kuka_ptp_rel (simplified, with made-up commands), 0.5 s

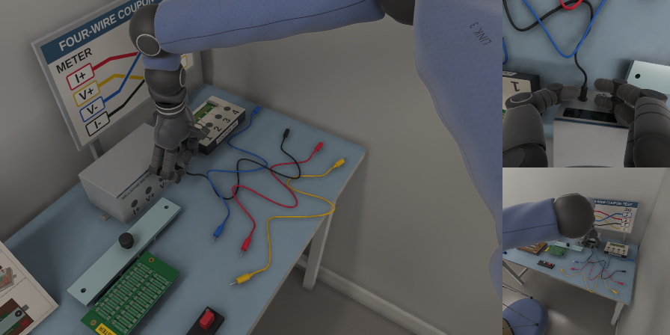R joints 95 43 -112 86 -71 4 19, 844 -370 56, 1 0 -100, -40 92 -1, 23, tips 0 -23 158, 15 21 160, -15 24 160. Torso joints 730. Base. Camera 230 -89 759, 53 -43 -73, -63 -78 0

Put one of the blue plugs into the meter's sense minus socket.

PTP_REL {A1 4.05, A2 4.03, A3 -3.88, A4 10.47, A5 1.37, A6 -1.18, A7 -17.65}
GRIP(22.3)
SET_middle({middle_x 0.0, middle_y -3.1, middle_z -0.3})
SET_torso({t1 -3.6})
